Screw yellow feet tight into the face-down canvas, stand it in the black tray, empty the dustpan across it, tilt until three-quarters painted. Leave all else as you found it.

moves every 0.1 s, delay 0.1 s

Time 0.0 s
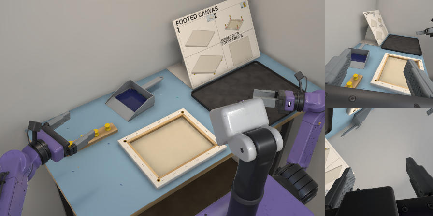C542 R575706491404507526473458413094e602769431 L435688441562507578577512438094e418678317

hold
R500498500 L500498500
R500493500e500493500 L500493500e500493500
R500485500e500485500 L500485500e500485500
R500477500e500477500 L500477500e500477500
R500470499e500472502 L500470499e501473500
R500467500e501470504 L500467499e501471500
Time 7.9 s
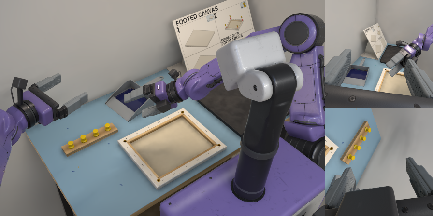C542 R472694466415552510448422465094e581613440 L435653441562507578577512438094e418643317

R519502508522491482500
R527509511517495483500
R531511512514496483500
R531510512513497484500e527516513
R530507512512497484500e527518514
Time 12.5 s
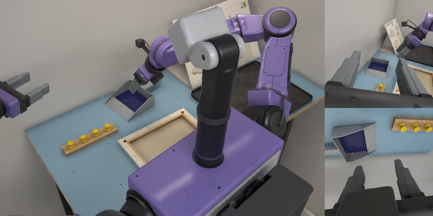C542 R471702498460588527438496421045e574632483 L409659451552519583583512445054e406639326

R457554486483500474500 L501563498470500519500
R455556485482500474500e402526502 L501565497468500520500
R454555484484500476500e405539497 L502564496468500520500
R454552485486500480500 L502563495468500520500
R459542486491500487500 L502563494468500520500
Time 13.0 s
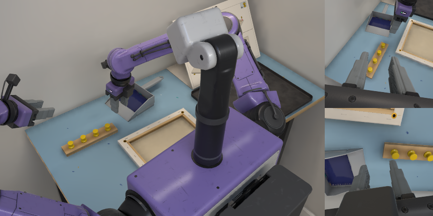C542 R453725493494600504437500422038e535641483 L410686450541565564580509440038e414624339

R466531490 L501562493468500520500
R479517494 L501561493468500521500
L502559493468500521500
R498501500500501501500 L502558492468500521500
R500500501 L501555493469500519500e540506571
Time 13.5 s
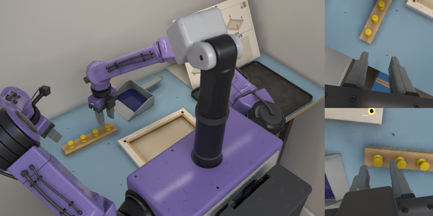C542 R444733490500600500437500422038e522649480 L410711447517595527578504437038e430616366

L501548493474500516500e534513561
R499500501500500500500 L500537495480500513500e526515547
L500522497488500508500
hold
hold
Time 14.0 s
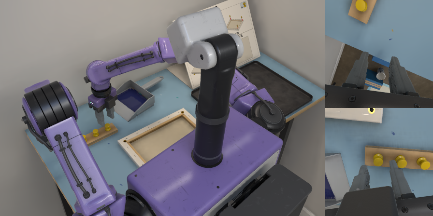C542 R444733490500600500437500422038e522649480 L410725445501600500578500437038e440621384

R500500499
hold
hold
R501511501
R501522501
R501530501
